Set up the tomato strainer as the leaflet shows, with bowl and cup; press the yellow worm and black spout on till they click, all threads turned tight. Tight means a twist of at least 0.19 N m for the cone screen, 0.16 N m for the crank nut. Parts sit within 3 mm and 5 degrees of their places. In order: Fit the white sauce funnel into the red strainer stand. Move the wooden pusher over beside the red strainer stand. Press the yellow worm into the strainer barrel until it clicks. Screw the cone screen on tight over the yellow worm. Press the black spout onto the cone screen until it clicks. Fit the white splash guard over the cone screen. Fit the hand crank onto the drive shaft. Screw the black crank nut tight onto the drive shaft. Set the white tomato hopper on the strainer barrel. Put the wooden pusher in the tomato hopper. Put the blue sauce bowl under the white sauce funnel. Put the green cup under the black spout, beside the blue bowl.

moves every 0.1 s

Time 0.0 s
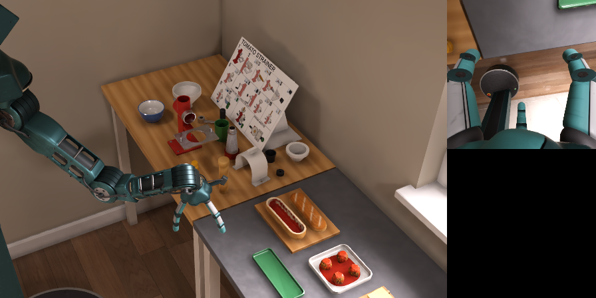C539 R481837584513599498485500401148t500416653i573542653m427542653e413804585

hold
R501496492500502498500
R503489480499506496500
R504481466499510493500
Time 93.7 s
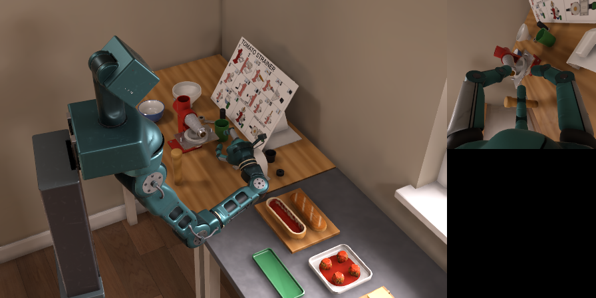C539 R498823662458521588507598480041t500471653i524514653m475514653e475827562

R453516526520492506500
R463512520515495505500
R476507513510498504500
R488503506505499502500
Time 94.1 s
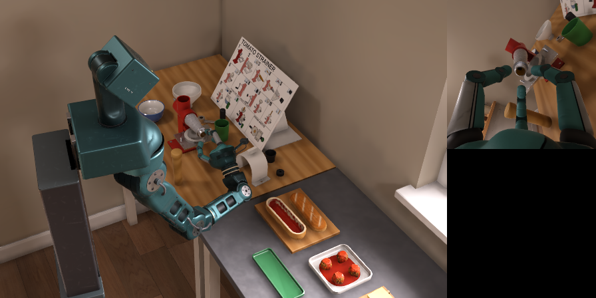C539 R483827670452500588500600500041t500471653i524514653m475514653e472826569

hold
hold
hold
hold
hold
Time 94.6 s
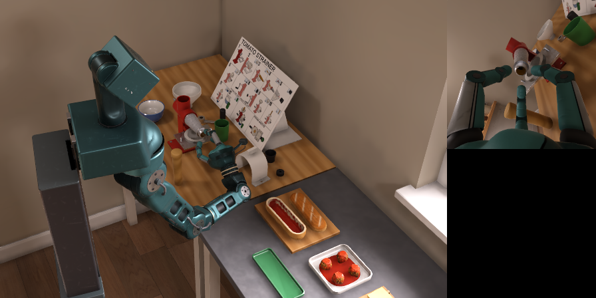C539 R483827670452500588500600500041t500471653i524514653m475514653e472825569

hold
R496499507
R492499513
R491499516
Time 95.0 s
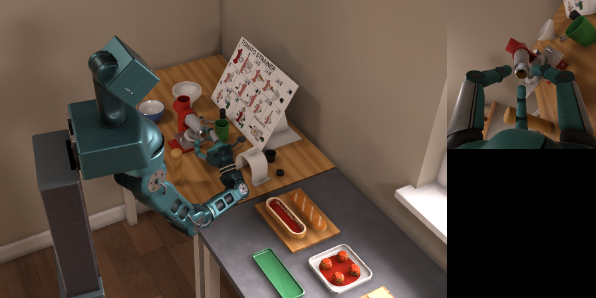C539 R481827673452500588500600500041t500471653i524514653m475514653e472825571

R493500514
R496500508
hold
hold
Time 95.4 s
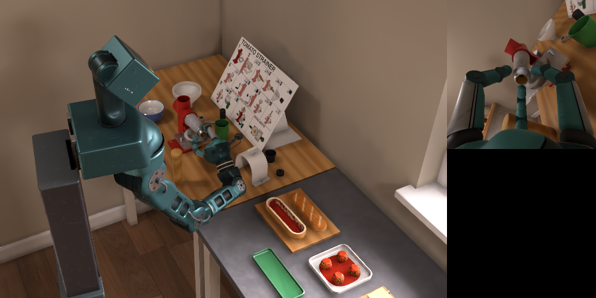C539 R479827676452500588500600500041t500471653i524514653m475514653e472823574

hold
R500500500
hold
Rt500503500i497498500m503499500
Rt500509500i492496500m507496500
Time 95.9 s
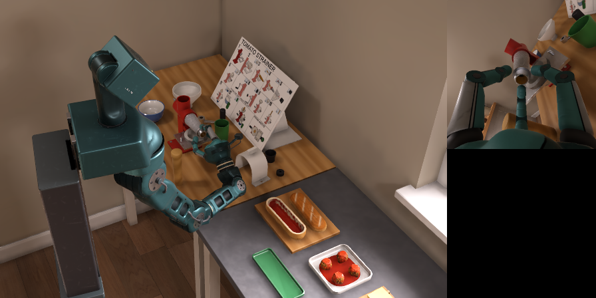C539 R479827676452500588500600500040t500472653i524514653m475514652e472823574

Rt500505500i497498500m503498500
R500500500t500511496i486492494m514492494
Rt500502500i498499500m502499500
Rt500504501m503498501
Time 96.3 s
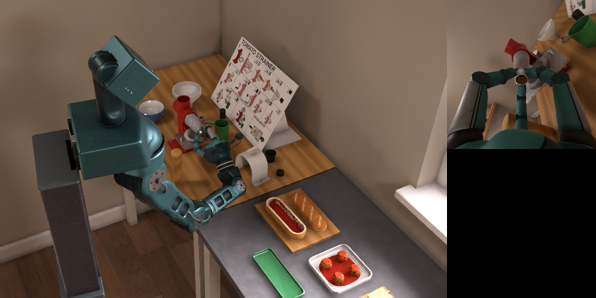C539 R479827676452500588500600500024t500480651i517510652m483510651e472823574

Rt500512495i484491492m514492493
Rt500526484i467481475m532482476
Rt500530479i462478467m537479468
hold
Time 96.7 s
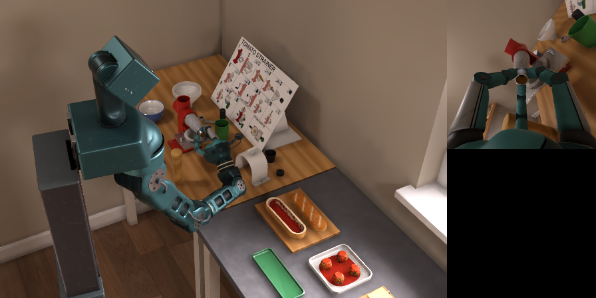C539 R479827676452500588500600500022t500482651i517510652m483510652e472823574

R500500500500500500500t500531479i461477465m538478465
R500500500498500505500t500532478i460477462m540477463
R500500500495500511500t500532477i459476461m540477462
R499500500492500518500
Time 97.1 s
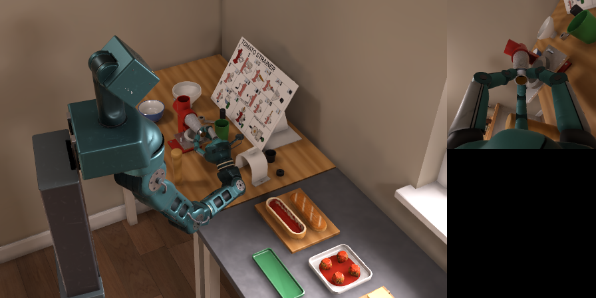C539 R479827676452501588493600495021t500483651i516509652m482510652e471824573

R499500499489500523500
R499500499488500525500
R499499499488500527500t500534476i461477461m542476460
R498497499489500526500
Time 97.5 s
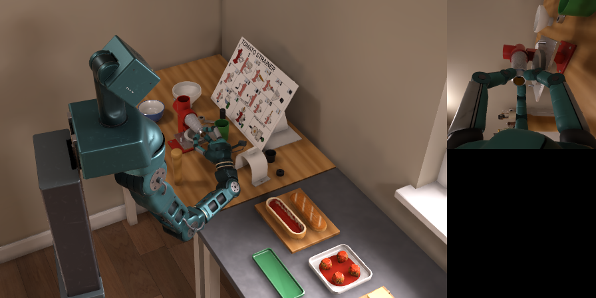C539 R480828677451502587462589477020t500480651i511506649m481511653e466828568

R498495499490501524500t500536475i466480466m543475459
R498493499492501519500t500538474i468482470
R498491499495501514500i469482468m544475458
hold
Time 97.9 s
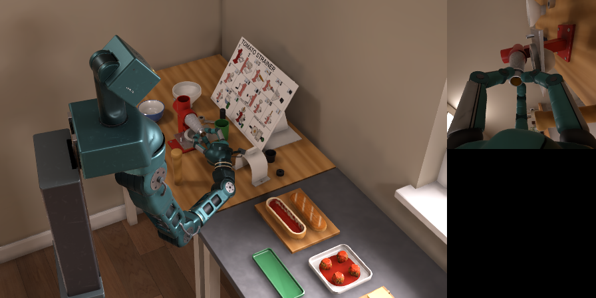C539 R479829676451502587441573465018t500477652i506504647m481511653e463830564

hold
R498489500501501503500i472484472
hold
hold
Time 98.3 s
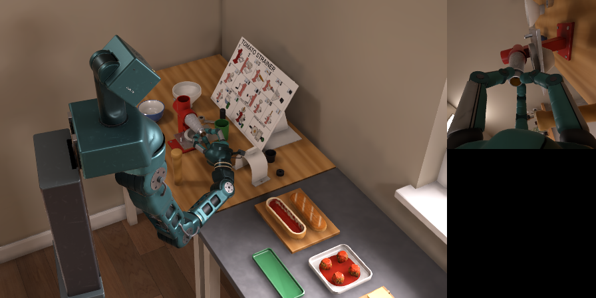C539 R480829676451502587440572465018t500477652i505503645m480511653e463830564

Rt500536477i475486477m541476463
Rt500521489i490494493m526485482
Rt500502499i511506505m504498497
Rt500494501i519511508m495503500
Rt500494501i521512507m494504500
R499498499i515509504m493504501
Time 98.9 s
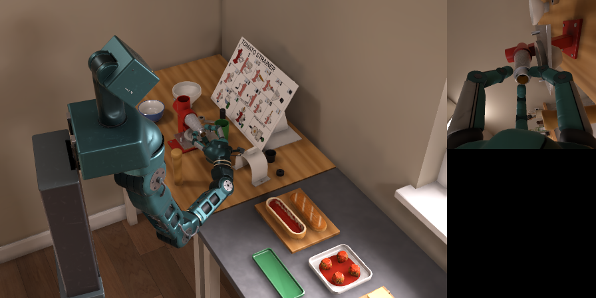C539 R479826676451500587439571466038t500472653i523514652m477513652e463830564

Ri507504501m497502500
Rt500500499i501500500
Rt500501500i497498499
hold
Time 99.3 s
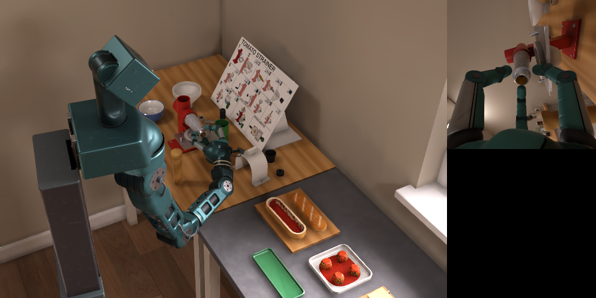C539 R479827676452500587438571466042t500472652i526515653m475514652e463830564

hold
hold
hold
R506500490
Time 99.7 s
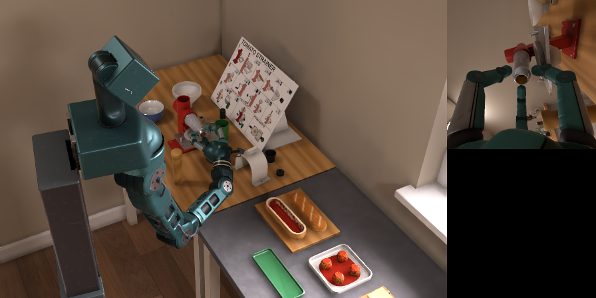C539 R479827676452500587438571466041t500472653i525515652m475514652e462830564

R512500479
R519499473498501497500
R526496472496501494500
R535494472492503490500
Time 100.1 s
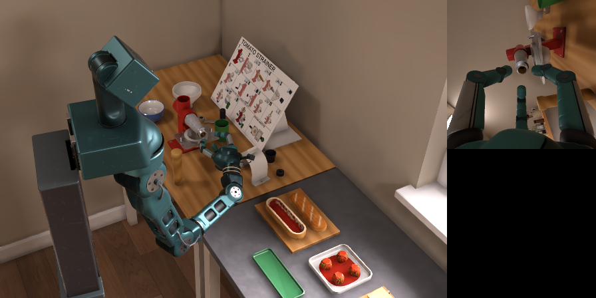C539 R490826664453507588442573464041t500472653i525515652m475514652e463831558

R542492472488504486500
R545490473485505484500
R546489473482507483500
R546488472480509483500
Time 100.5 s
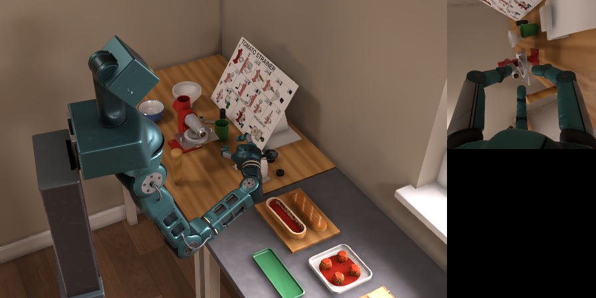C539 R510822653467538587457576451041t500472653i525515652m475514652e469830555

R547486472478510483500
R547485472475511483500
R548484470474513482500
R546484470474515482500
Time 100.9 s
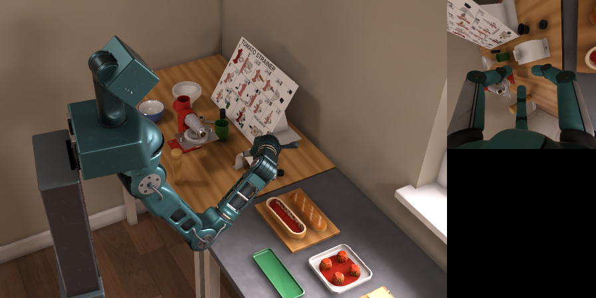C539 R532817640497572570466565432041t500472653i525515652m475514652e480826559

R544483470474516483500
R540483471475516485500
R535484474477515486500
R526488480482512489500
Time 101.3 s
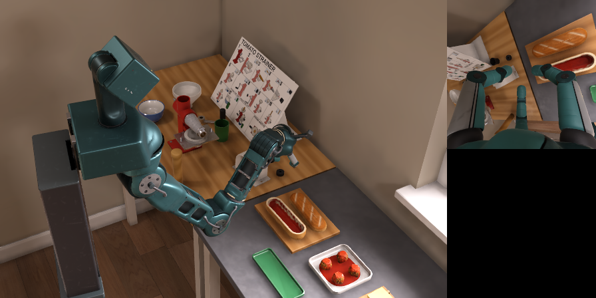C539 R550810627528588539462547421041t500472653i525515652m475514652e490818566

R517492487488508492500
R509496494494504496500
R503499498498501499500
hold
hold
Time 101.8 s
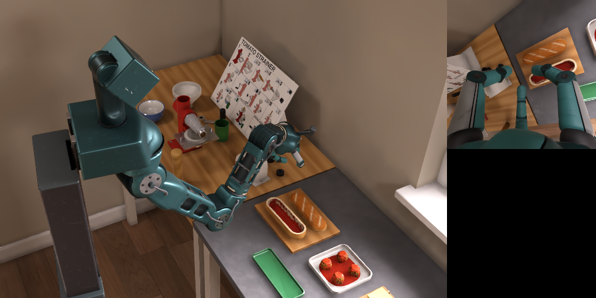C539 R553808624534589530460543419041t500472653i525515652m475514652e492816569

hold
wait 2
B499500502
B495500509
B489500519
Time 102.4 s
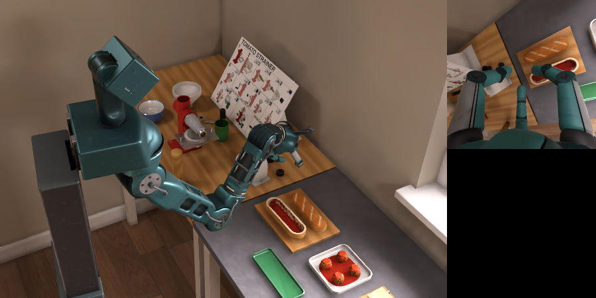C539 R551809626533589531461543418041t500472653i525515652m475514652e491816569

B483500529
R496498500 B478499539
R496498501 B473499548
B469498554
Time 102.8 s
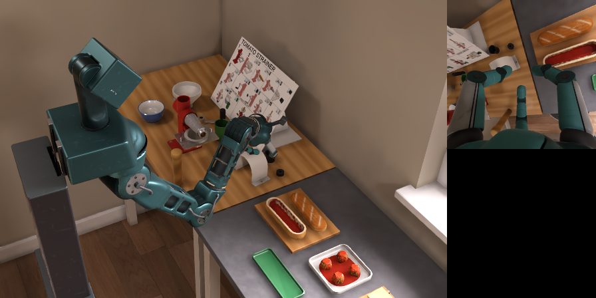C539 R528809637529589535472543414041t500472653i525515652m475514652e477816573

B465498561
B462498566
R499499499 B459497571
B457497576
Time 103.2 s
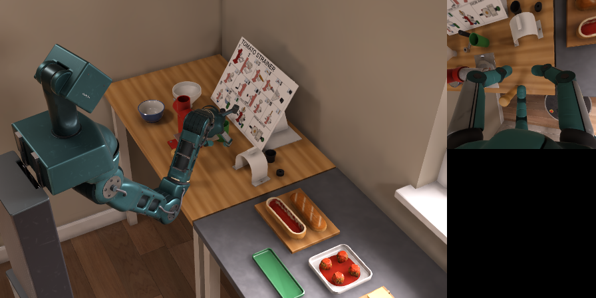C539 R487809649521589540491543410041t500472653i525515652m475514652e453816575

B455497577
B454497578
B454496580
B455496578
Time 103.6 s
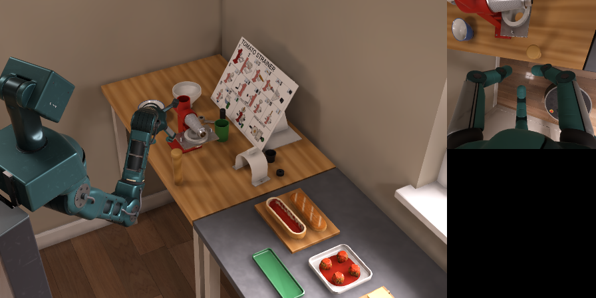C539 R438808651511589544513543411041t500472653i525515652m475514652e424816571

R500500500 B457497574
B459497569
R502500500500499500500 B461497567
B465497561
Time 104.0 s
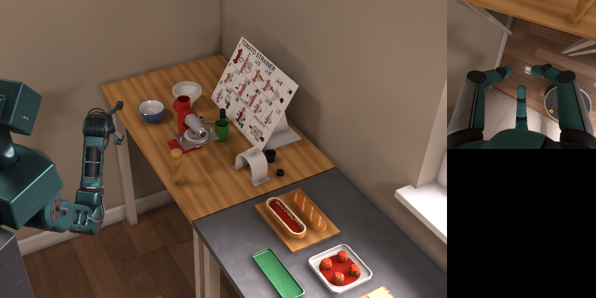C539 R397808642501589546532543416041t500472653i525515652m475514652e398816561

R501500500500500500500 B469498553
B473498544
R502501501 B478499536
B484499528
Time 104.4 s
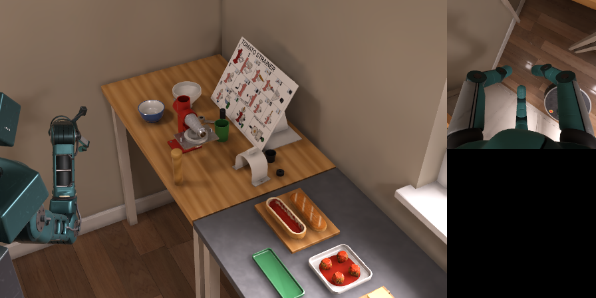C539 R373808633496589546543543420041t500472653i525515652m475514652e383816552

R503501501 B489499519
B494499511
B501499505
R501500501 B508499504
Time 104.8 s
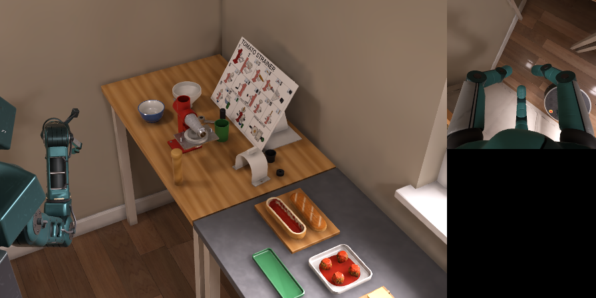C539 R369808631495589546545543422041t500472653i525515652m475514652e380816549

B515499507
B523499512
B530500517
B537500521
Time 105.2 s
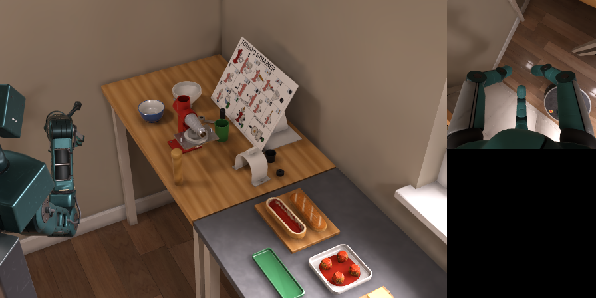C539 R368808641493589545547543423041t500472653i525515652m475514652e381816558

B543501521
B549501523
B554501524
B558502525
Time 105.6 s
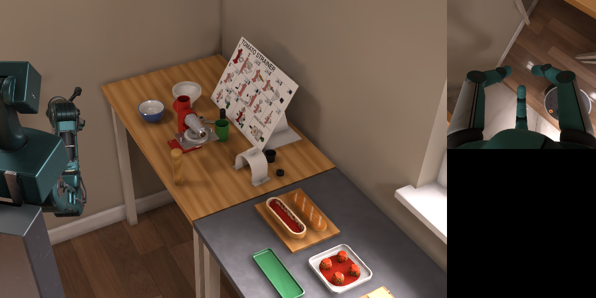C539 R364808662491589545551543425041t500472653i525515652m475514652e382816579

B562502527
R499501501 B566502526
B569502526
B570503527
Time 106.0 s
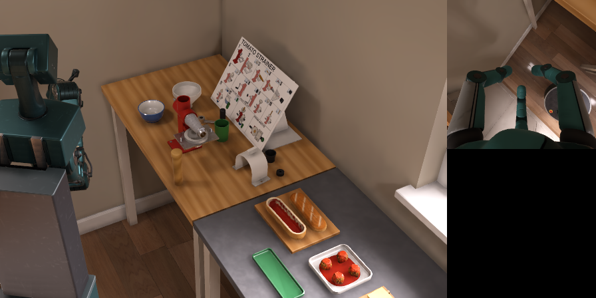C539 R356808690487589544557543430041t500472653i525515652m475514652e381816607

B570503527
B571503525
B570502523
B568502523
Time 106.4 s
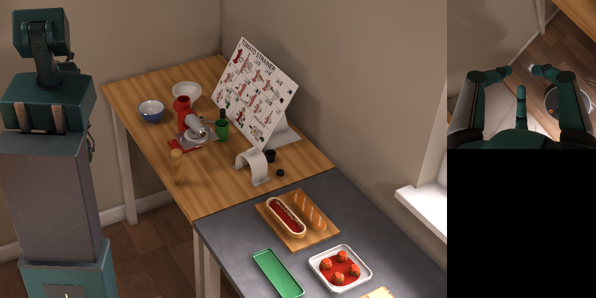C539 R347809718484589543562543434041t500472653i525515652m475514652e377816637

B565502523
B563502522
B559502519
B554502518
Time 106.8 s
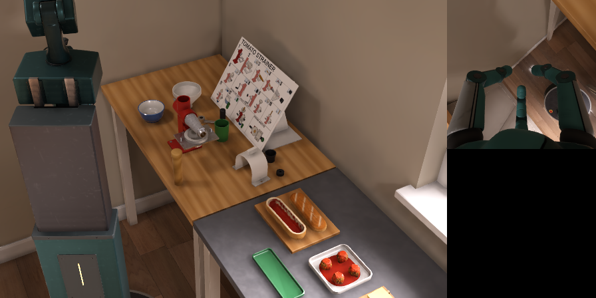C539 R336809742481589541567543439041t500472653i525515652m475514652e372816664

R501499499 B549502516
B543501513
B537501510
B530501509
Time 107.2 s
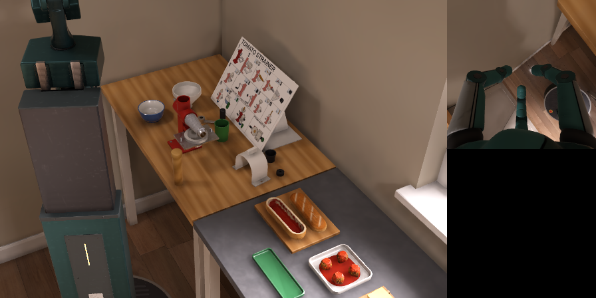C539 R329809758479589540569543442041t500472653i525515652m475514652e368816683

B523501508
B516501504
B508501502
R500499498 B502501499
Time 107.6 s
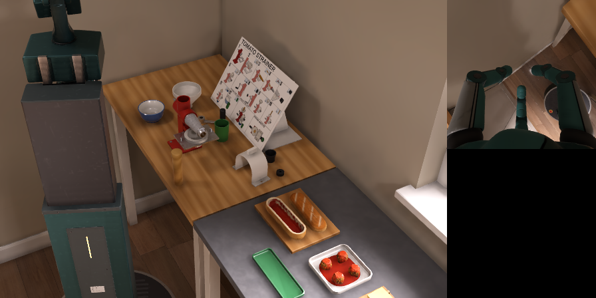C539 R327809763479589540570543442041t500472653i525515652m475514652e366816690

B499501493
B500501485
B500501476
R501501502 B500501466
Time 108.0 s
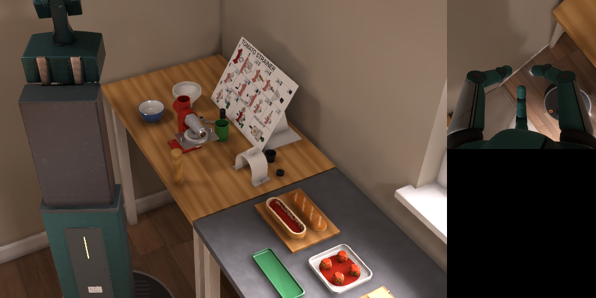C539 R335808765481589542566543439041t500472653i525515652m475514652e369816691

R502500502500501500500 B500501457
B500501450
R501499499 B500501443
B500501437
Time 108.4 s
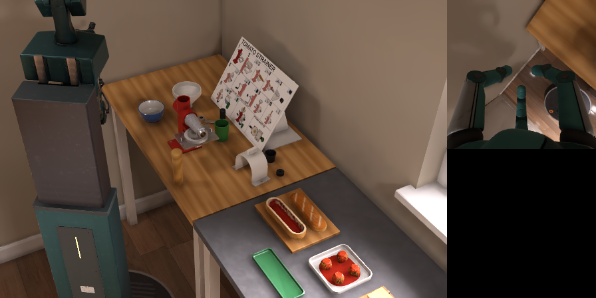C539 R360808772489589544555543428041t500472653i525515652m475514652e380816692

B501501432
B501501428
B501501424
R501500500 B500501421
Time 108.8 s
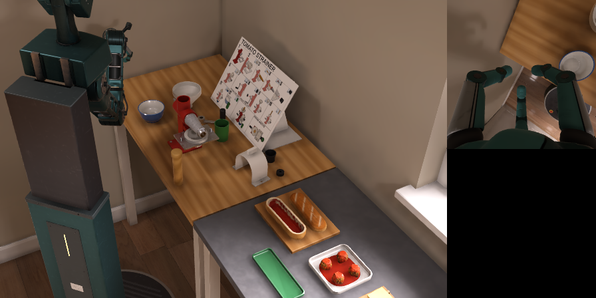C539 R395809775499589546537543418041t500472653i525515652m475514652e397816692

B500501420
B501501419
B501501420
B501501420
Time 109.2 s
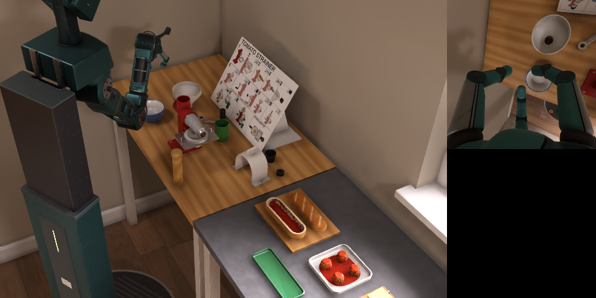C539 R433808768510589545516543411041t500472653i525515652m475514652e414816688

R500500500 B501501423
B501501427
B501501432
B501501437
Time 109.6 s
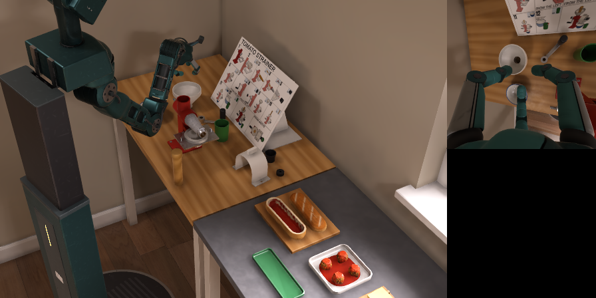C539 R464808754519589541496543410041t500472653i525515652m475514652e429816680

B501501443
R499500501 B501501449
B501501457
B501501465
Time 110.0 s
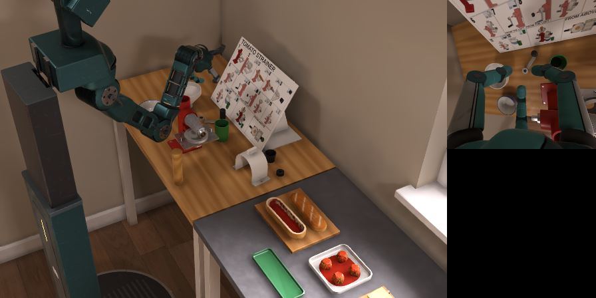C539 R484808741525589538483543411041t500472653i525515652m475514652e438816672

R499500500 B501501474
B501501482
R499500501 B501501491
hold
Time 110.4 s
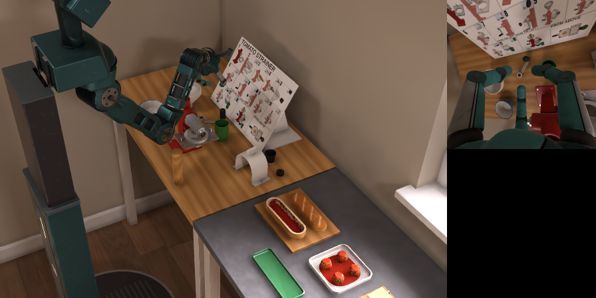C539 R489808737527589537479543412041t500472653i525515652m475514652e441816669

hold
hold
hold
R502501498t500499499 B500500500
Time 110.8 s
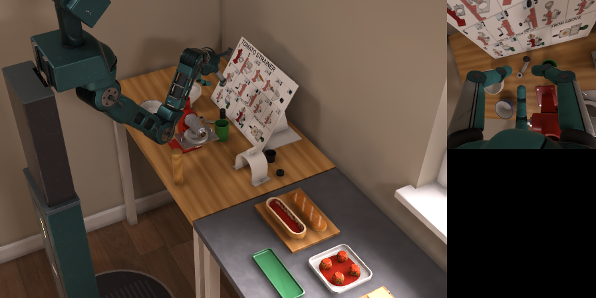C539 R489808737527589537479543412041t500472653i525515652m475514652e441816669

R510504492498503502500t500494499i505503500m495503500
R521509484496506504500t500488500i509505500m490506500
R532513475494508506500i509505500
R539517469493510507500
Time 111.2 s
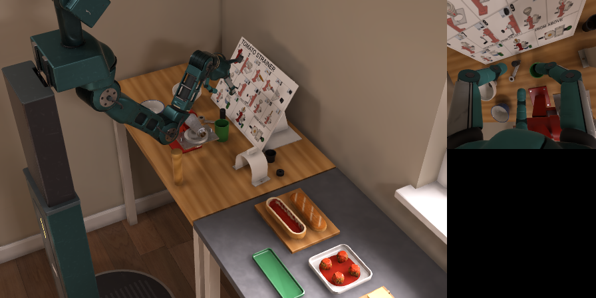C539 R500813729524593528468535412060t500461653i533519653m467519652e446814668

R542520464494512507500
R541522462495512507500t500499500
R538523461495512506500
R536524461496512505500
